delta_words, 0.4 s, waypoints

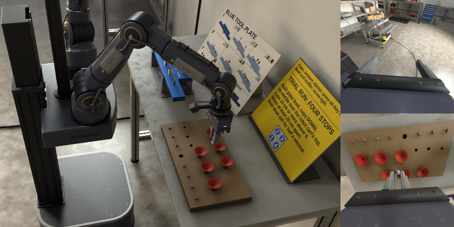R 208 997 1023, 0 100 -1, -25 1 97, 17. L -633 805 1794, -75 41 -52, -57 0 82, 110. Base. Camera 1102, 4 66 75, 100 -6 0

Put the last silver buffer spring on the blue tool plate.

R left 56 up 26 away 136 tipaway 0 close 5 L right 0 tipaway 0
